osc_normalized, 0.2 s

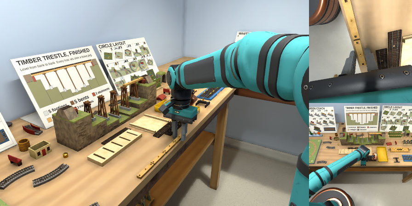R 592 101 12, 0 0 -100, 59 80 0, 23. Base. Camera -134 241 445, 92 -6 -38, -7 -100 -1

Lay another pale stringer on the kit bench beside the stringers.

[-0.002, -0.001, 0.013, 0.000, 0.000, 0.000, 0.58, 0.000, 0.000, 0.000]
